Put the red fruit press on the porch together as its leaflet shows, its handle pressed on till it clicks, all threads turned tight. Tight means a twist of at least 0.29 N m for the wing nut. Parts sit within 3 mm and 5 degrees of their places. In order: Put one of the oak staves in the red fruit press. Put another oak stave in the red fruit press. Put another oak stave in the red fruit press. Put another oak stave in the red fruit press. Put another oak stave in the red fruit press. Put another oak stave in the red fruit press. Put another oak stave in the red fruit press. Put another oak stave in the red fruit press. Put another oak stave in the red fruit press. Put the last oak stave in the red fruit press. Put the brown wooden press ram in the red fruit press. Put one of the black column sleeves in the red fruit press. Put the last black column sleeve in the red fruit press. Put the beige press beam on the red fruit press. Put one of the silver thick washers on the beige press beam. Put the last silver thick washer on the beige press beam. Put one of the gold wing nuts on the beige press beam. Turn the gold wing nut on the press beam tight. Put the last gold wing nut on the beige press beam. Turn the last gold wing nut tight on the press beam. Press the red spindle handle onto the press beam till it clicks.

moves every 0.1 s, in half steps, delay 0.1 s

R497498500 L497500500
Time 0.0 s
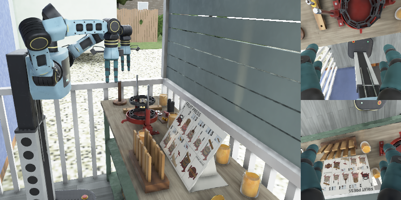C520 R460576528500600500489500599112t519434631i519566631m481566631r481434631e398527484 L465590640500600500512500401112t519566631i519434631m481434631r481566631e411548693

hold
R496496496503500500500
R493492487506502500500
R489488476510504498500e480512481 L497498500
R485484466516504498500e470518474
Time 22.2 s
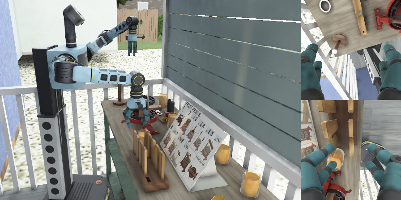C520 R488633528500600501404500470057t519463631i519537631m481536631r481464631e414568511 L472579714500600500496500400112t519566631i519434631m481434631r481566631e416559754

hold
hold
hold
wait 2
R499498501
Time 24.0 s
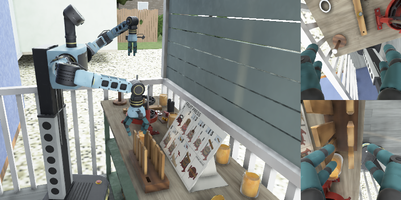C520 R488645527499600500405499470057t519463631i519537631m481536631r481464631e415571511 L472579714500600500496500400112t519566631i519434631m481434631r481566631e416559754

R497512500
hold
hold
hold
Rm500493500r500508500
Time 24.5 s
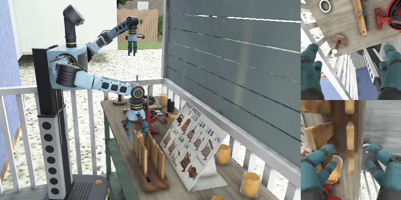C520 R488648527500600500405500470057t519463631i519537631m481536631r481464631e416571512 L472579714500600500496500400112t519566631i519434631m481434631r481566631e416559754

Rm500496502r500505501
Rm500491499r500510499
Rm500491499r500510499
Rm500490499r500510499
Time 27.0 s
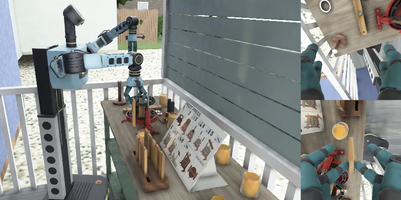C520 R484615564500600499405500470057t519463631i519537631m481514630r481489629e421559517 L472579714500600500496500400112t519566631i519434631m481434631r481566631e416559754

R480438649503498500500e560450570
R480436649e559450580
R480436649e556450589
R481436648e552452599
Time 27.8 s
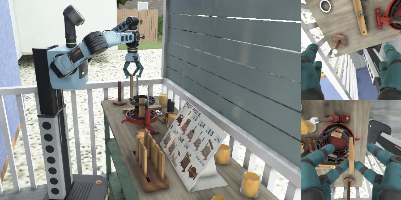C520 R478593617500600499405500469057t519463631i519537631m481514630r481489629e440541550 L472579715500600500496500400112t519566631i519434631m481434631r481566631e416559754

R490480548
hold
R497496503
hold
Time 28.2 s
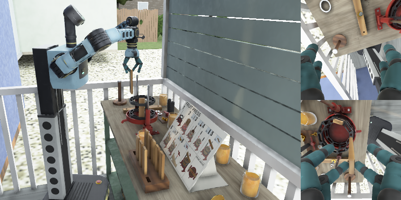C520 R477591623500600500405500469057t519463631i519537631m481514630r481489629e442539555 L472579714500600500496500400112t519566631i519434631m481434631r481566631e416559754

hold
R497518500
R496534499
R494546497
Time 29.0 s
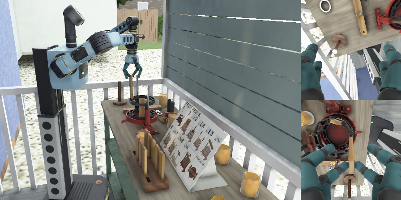C520 R477600623500600500405500469057t519463631i519537631m481514630r481489629e443542554 L472579714500600500496500400112t519566631i519434631m481434631r481566631e416559754

R497518500
R499518499
R497516497
R497512497
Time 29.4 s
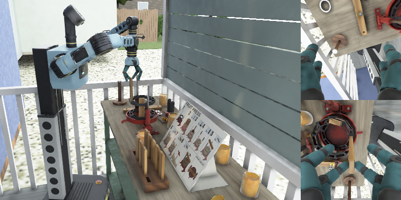C520 R477604623500600500405500469057t519463631i519537631m481514630r481489629e444544554 L472579714500600500496500400112t519566631i519434631m481434631r481566631e416559754

hold
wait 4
R497498497
R497498494
hold
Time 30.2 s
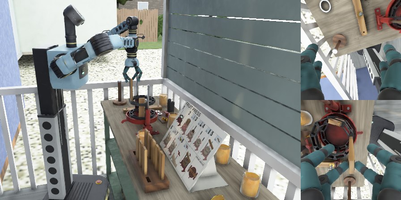C520 R477605623500600500405500469057t519463631i519537631m481514630r481489629e444544554 L472579714500600500496500400112t519566631i519434631m481434631r481566631e416559754

hold
hold
hold
R499524499
R499550499
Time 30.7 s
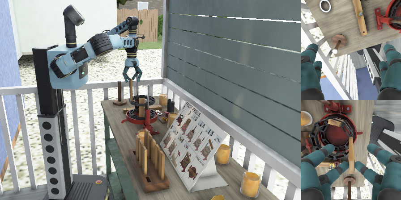C520 R477605623500600500405500469057t519463631i519537631m481514630r481489629e444545553 L472579714500600500496500400112t519566631i519434631m481434631r481566631e416559754

R497578497e516524504
R500588497e517528505
R498582496e516528507
R498568496e514526505
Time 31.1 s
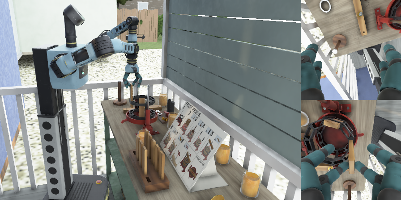C520 R477616623500600500405500469057t519463631i519537631m481514630r481489629e446548554 L472579714500600500496500400112t519566631i519434631m481434631r481566631e416559754

R497556497
R497550497
R496546499
R499540499
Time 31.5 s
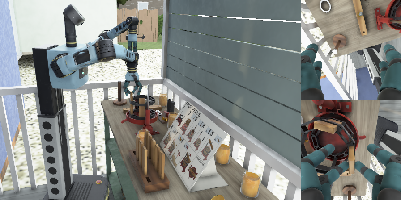C520 R477629623500600500405500469057t519463631i519537631m481514630r481489629e449553555 L472579714500600500496500400112t519566631i519434631m481434631r481566631e416559754

R499526499
hold
hold
hold
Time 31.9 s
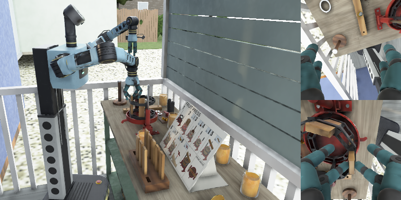C520 R477633623500600500405500469057t519463631i519537631m481513629r481489629e450554555 L472579714500600500496500400112t519566631i519434631m481434631r481566631e416559754

R497500497m500497499r500503499
Rm500499500r500501500
Rt500498500i500502500m500502500r500498500
Rt500495500i500505500m500504500r500496500
Rt500495500m500514501r500486501
Rt500499500i500501500m500521501r500477501
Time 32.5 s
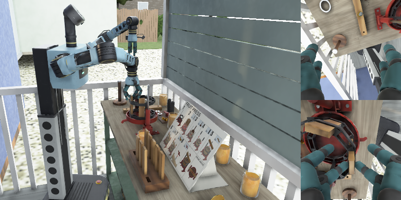C520 R477633623500600500405500469060t519462631i519538631m481515630r481487629e449554555 L472579714500600500496500400112t519566631i519434631m481434631r481566631e416559754

Rt500504500i500497500m500518501r500479501
R497494497i500496500r500486501
R497474497
R500454492
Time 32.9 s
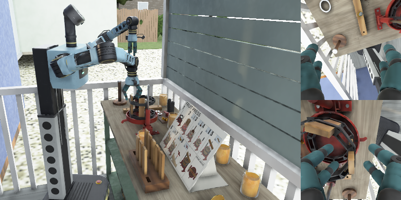C520 R477633623500600500405500469059t519463631i519538631m481535631r481466631e449554555 L472579714500600500496500400112t519566631i519434631m481434631r481566631e416559754

R504446457
R509452418m500501500r500499500
R515472379
R517494357
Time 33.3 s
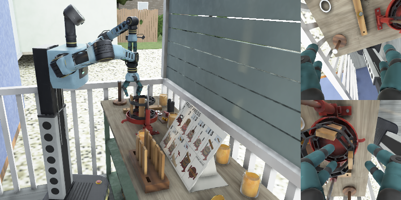C520 R478624615501600500405501469057t519463631i519537631m481536631r481464631e444552544 L472579715500600500496500400112t519566631i519434631m481434631r481566631e416559754

R521508347e444518405
R521514344e440522413
R520514345e437524421
R520514345
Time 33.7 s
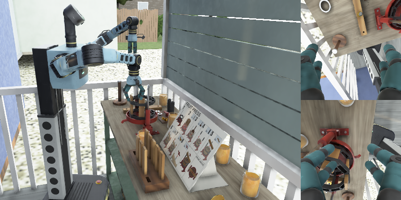C520 R482625588500600501405501469057t519463631i519537631m481536631r481464631e433555528 L472579714500600500496500400112t519566631i519434631m481434631r481566631e416559754

R520514345
R520516342
R521516344
R520516342
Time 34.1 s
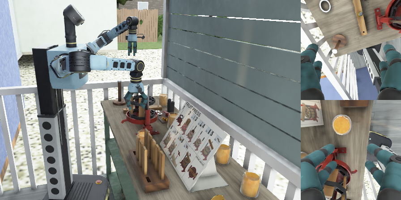C520 R487627562500600501405501469057t519463631i519537631m481536631r481464631e423561517 L472579714500600500496500400112t519566631i519434631m481434631r481566631e416559754

R521516344e467520477
R521516344e478514485
R520514345
R520512345
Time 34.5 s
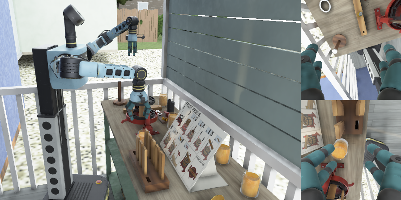C520 R490630538500600501405500469057t519463631i519537631m481536631r481464631e418564514 L472579714500600500496500400112t519566631i519434631m481434631r481566631e416559754

R518514350e507526498
R517514359e520522505
R514512384
R510508413
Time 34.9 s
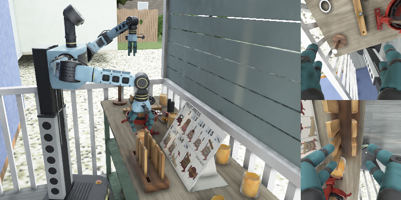C520 R494632512500600502405500469057t519463631i519537631m481536631r481464631e418568513 L472579714500600500496500400112t519566631i519434631m481434631r481566631e416559754

R506504450
R501500479
hold
hold
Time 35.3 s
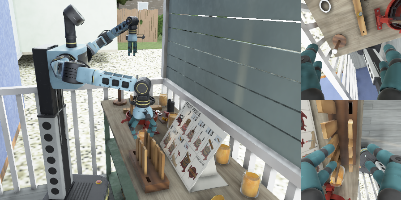C520 R496633501500600501405500469057t519463631i519537631m481536631r481464631e421569514 L472579714500600500496500400112t519566631i519434631m481434631r481566631e416559754

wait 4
R499498501
hold
hold
R499520501
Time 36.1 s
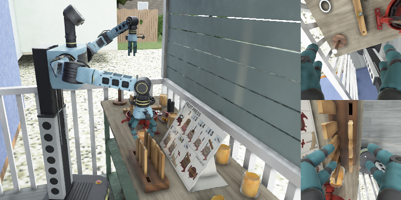C520 R496633501500600500405500469057t519463631i519537631m481536631r481464631e421569515 L472579714500600500496500400112t519566631i519434631m481434631r481566631e416559754

R500542503499498501500
R499556501
R499556501
R497552500
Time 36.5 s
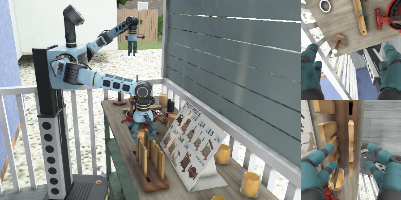C520 R496641501499600500405499469057t519463631i519537631m481536631r481464631e423572515 L472579714500600500496500400112t519566631i519434631m481434631r481566631e416559754

R496544502
R496528502
hold
hold
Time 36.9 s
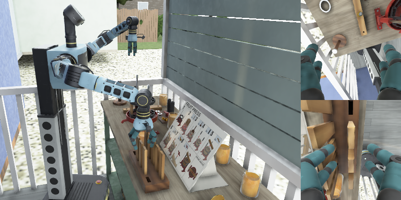C520 R496647501499600500405499469057t519463631i519537631m481536631r481464631e423574516 L472579714500600500496500400112t519566631i519434631m481434631r481566631e416559754

hold
Rm500493500r500508500
Rm500496502r500504501
Rm500491499r500510499
Rm500491499r500510499
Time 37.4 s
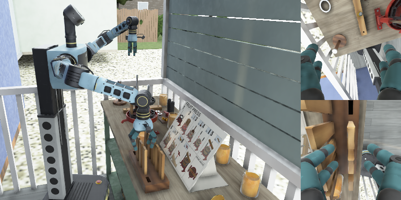C520 R496648501499600500405499469057t519463631i519537631m481533631r481468631e423574515 L472579714500600500496500400112t519566631i519434631m481434631r481566631e416559754

Rm500490499r500510499
Rm500492499r500508499
Rm500493499r500508499
Rm500493499r500508499
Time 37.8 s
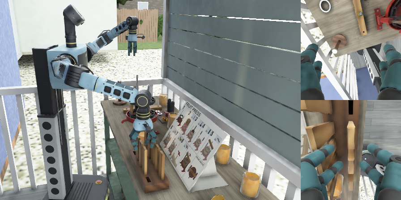C520 R496648501500600500405499469057t519463631i519537631m481522630r481478630e423574515 L472579714500600500496500400112t519566631i519434631m481434631r481566631e416559754

Rm500493499r500507499
Rm500493499r500507499
Rm500493499r500507498
Rm500493499r500507498
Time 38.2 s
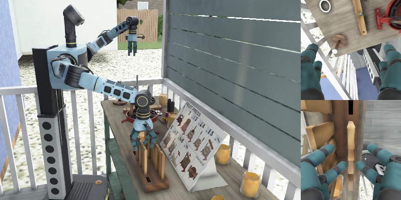C520 R496648501500600500405499469057t519463631i519537631m481516629r481485630e423574515 L472579714500600500496500400112t519566631i519434631m481434631r481566631e416559754

Rm500493499r500507498
R499494501m500493498r500507498
R499476501
R499450501r500507497
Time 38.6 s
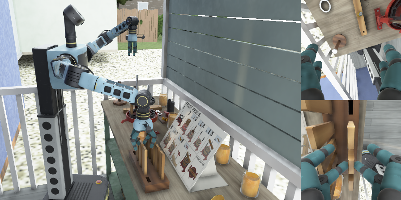C520 R496647501500600500405499469057t519463631i519537631m481513630r481488629e423573515 L472579714500600500496500400112t519566631i519434631m481434631r481566631e416559754

R497422500
R497400500500502500500
R496378502500504500500
R496360507500508500500e497454506
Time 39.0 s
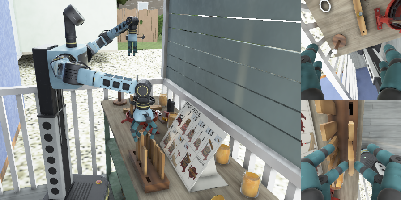C520 R496634501500600500405500469057t519464631i519537631m481513630r481489629e421570515 L472579714500600500496500400112t519566631i519434631m481434631r481566631e416559754

R495348511500510500500e499448510
R492344514501510501500e506446517
R489342520500512503500
R487344526500514503500
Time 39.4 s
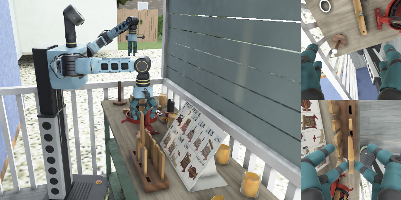C520 R496608502501600500403501475057t519464631i519537631m481513630r481489629e420562515 L472579714500600500496500400112t519566631i519434631m481434631r481566631e416559754

R483346536499514501500
R479350546500514500500
R471356560500516500500
R464368576500516503500
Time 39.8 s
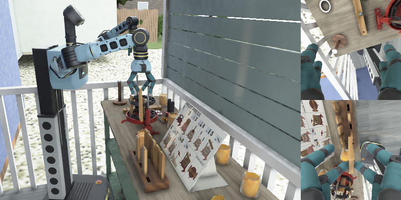C520 R493581508501600500401501483057t519464631i519537631m481513630r481489629e421553519 L472579714500600500496500400112t519566631i519434631m481434631r481566631e416559754

R456388596500516503500e485440524
R449410612500516503500e471438519
R441442626501518501500e461452507
R437474636501518501500e463474498
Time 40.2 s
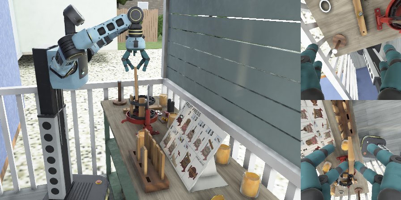C520 R485562528501600499400501494057t519464631i519537631m481513630r481489629e416541523 L472579714500600500496500400112t519566631i519434631m481434631r481566631e416559754

R436506640501518501500e469490492
R440526642503518503500
R450540643504518501500
R462544645504518501500
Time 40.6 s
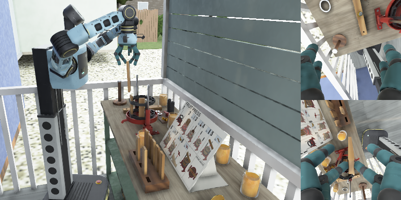C520 R475564552501600498400501505057t519464631i519537631m481513630r481489629e411540521 L472579714500600500496500400112t519566631i519434631m481434631r481566631e416559754

R473548648503518503500e522476529
R482548650503516503500e532468544
R489548652504516501500e541464555
R493548650504516501500e548466565
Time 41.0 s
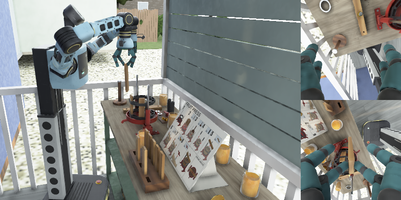C520 R471572575500600498401501514057t519464631i519537631m481513630r481489629e414536526 L472579714500600500496500400112t519566631i519434631m481434631r481566631e416559754

R499548650504516501500e554466576
R503548648504514501500e559470589
R507548650504514498500e559478600
R507548650504512498500e558486607
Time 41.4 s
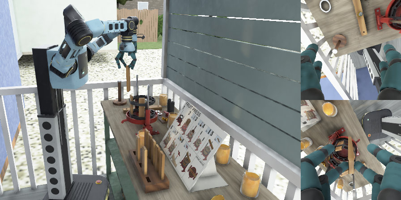C520 R472581604500600498403500524057t519464631i519537631m481513630r481489629e426529544 L472579714500600500496500400112t519566631i519434631m481434631r481566631e416559754

R508548645504510498500e555494610
R508544634504508498500
R506536610504508498500
R505526582
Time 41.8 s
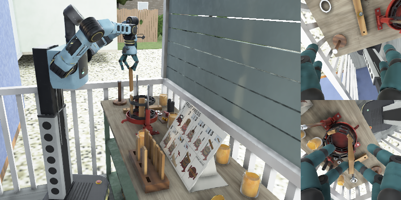C520 R473589628500600499405500530057t519464631i519537631m481513630r481489629e434528563 L472579715500600500496500400112t519566631i519434631m481434631r481566631e416559754

R501516548
hold
hold
hold
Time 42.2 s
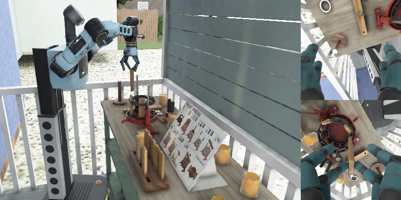C520 R474591634500600500405500531057t519464631i519537631m481513630r481489629e436529568 L472579714500600500496500400112t519566631i519434631m481434631r481566631e416559754

hold
hold
hold
hold
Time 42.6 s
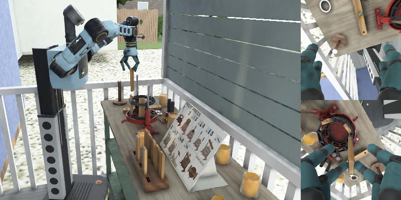C520 R474591634500600500405500531057t519464631i519537631m481513630r481489629e436529568 L472579714500600500496500400112t519566631i519434631m481434631r481566631e416559754

R497498494
hold
hold
hold
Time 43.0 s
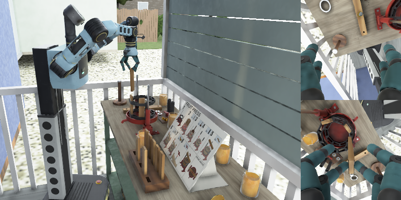C520 R474591634500600500405500531057t519464631i519537631m481513630r481489629e436529567 L472579714500600500496500400112t519566631i519434631m481434631r481566631e416559754

hold
R493516499
R487534499
R487546499
R493548499
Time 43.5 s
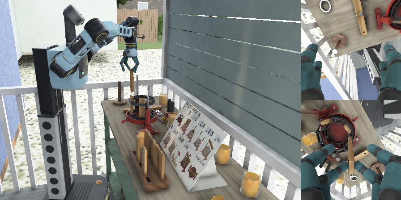C520 R473594634500600500405500531057t519464631i519537631m481513630r481489629e437530567 L472579714500600500496500400112t519566631i519434631m481434631r481566631e416559754

R497540497
R497530497
R497520497
R497518497
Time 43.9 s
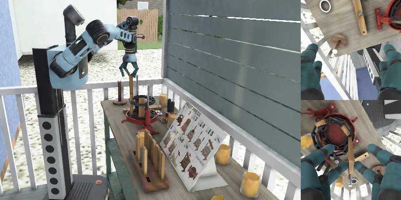C520 R473601634500600500405500531057t519464631i519537631m481513630r481489629e438531567 L472579714500600500496500400112t519566631i519434631m481434631r481566631e416559754

R497518497
R497518497
hold
hold
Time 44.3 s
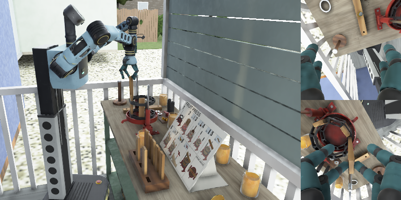C520 R473605634500600500405500531057t519464631i519537631m481513630r481489629e439532567 L472579714500600500496500400112t519566631i519434631m481434631r481566631e416559754

hold
hold
R499524499
R501550499
